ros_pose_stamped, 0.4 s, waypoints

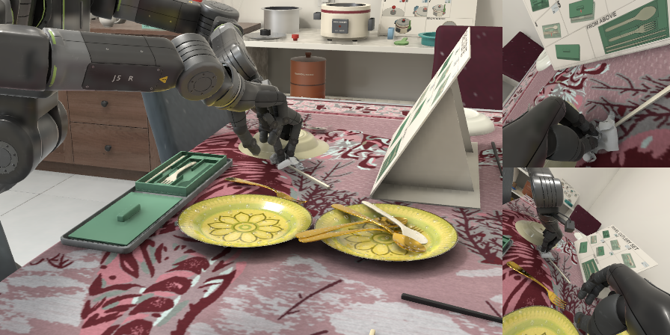R 461 -256 888, 21 27 -94, 58 74 34, 18, tips 15 31 124, 24 64 125, 7 63 125, -10 41 66, -21 39 59. L 504 45 768, 0 0 -100, -89 -46 0, 0, tips 19 -41 125, 25 -52 126, 5 -43 123, -10 -43 56, -22 -42 51. Base. Camera 479 -1302 1197, -3 95 -32, 100 3 -1
right_pose: {position: {x: 0.4607, y: -0.2556, z: 0.8879}, orientation: {x: 0.321, y: 0.931, z: 0.162, w: 0.058}}
right_gripper: {position: 0.0177}
right_thumb: {thumb_x: 0.0148, thumb_y: 0.0306, thumb_z: 0.1241}
right_index: {index_x: 0.0241, index_y: 0.0635, index_z: 0.1254}
right_middle: {middle_x: 0.0067, middle_y: 0.0631, middle_z: 0.1250}
right_ring: {ring_x: -0.0096, ring_y: 0.0405, ring_z: 0.0656}
right_little: {little_x: -0.0209, little_y: 0.0393, little_z: 0.0593}
left_pose: {position: {x: 0.5041, y: 0.0448, z: 0.7677}, orientation: {x: -0.854, y: 0.520, z: -0.002, w: 0.000}}
left_gripper: {position: 0.0000}
left_thumb: {thumb_x: 0.0189, thumb_y: -0.0407, thumb_z: 0.1251}
left_index: {index_x: 0.0254, index_y: -0.0517, index_z: 0.1262}
left_middle: {middle_x: 0.0051, middle_y: -0.0427, middle_z: 0.1232}
left_ring: {ring_x: -0.0104, ring_y: -0.0429, ring_z: 0.0561}
left_little: {little_x: -0.0219, little_y: -0.0417, little_z: 0.0510}
base: {forward: 0.0000, left: 0.0000, turn_left: 0.000}

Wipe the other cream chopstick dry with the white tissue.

right_pose: {position: {x: 0.4608, y: -0.2558, z: 0.8879}, orientation: {x: 0.321, y: 0.931, z: 0.162, w: 0.058}}
right_gripper: {position: 0.0178}
right_thumb: {thumb_x: 0.0149, thumb_y: 0.0299, thumb_z: 0.1240}
right_index: {index_x: 0.0241, index_y: 0.0636, index_z: 0.1254}
right_middle: {middle_x: 0.0071, middle_y: 0.0631, middle_z: 0.1251}
right_ring: {ring_x: -0.0096, ring_y: 0.0399, ring_z: 0.0650}
right_little: {little_x: -0.0207, little_y: 0.0393, little_z: 0.0593}
left_pose: {position: {x: 0.5112, y: 0.0304, z: 0.7675}, orientation: {x: -0.854, y: 0.520, z: -0.001, w: 0.000}}
left_thumb: {thumb_x: 0.0170, thumb_y: -0.0608, thumb_z: 0.1171}
left_index: {index_x: 0.0206, index_y: -0.0389, index_z: 0.1212}
left_middle: {middle_x: 0.0049, middle_y: -0.0392, middle_z: 0.1208}
left_ring: {ring_x: -0.0105, ring_y: -0.0430, ring_z: 0.0558}
left_little: {little_x: -0.0213, little_y: -0.0410, little_z: 0.0512}
base: {forward: 0.0000, left: -0.0001, turn_left: 0.000}
